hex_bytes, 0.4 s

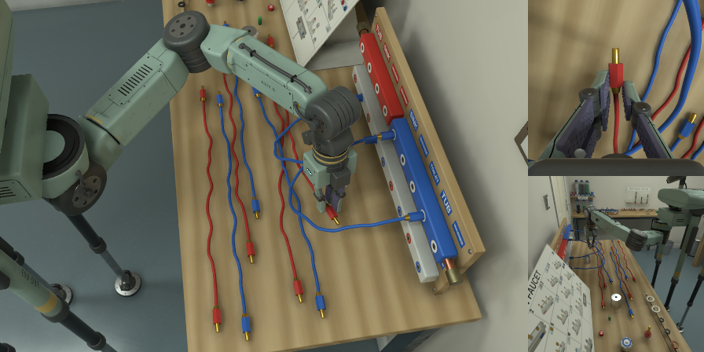R 129 872 462, 7 99 -15, -89 -1 -45, 14. Base. Camera 935, 0 86 52, 100 0 0

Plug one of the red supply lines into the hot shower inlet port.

8247207118F07FA230FF0800800800
